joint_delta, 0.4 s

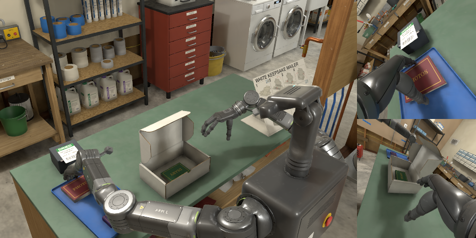R joints 46 54 -29 89 108 -72 -41, 499 -251 978, 2 38 -93, 47 81 34, 96, tips 15 -12 123, 21 104 125, 4 106 125, -13 107 122, -28 104 103. L joints 80 30 -77 45 64 -52 23, 715 305 889, -1 0 -100, -100 -7 1, 96, tips 15 16 121, 21 -105 124, 4 -110 123, -13 -111 120, -28 -104 103. Torso joints 288. Base. Camera -290 721 1869, 61 -57 -54, -68 -74 1

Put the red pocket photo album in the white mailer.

R500499500499500500500500t500500500i501501499r500500500l500502500 L493495501491497509498490t500485503i500508502m500505501r500509502l500503501 B500500500
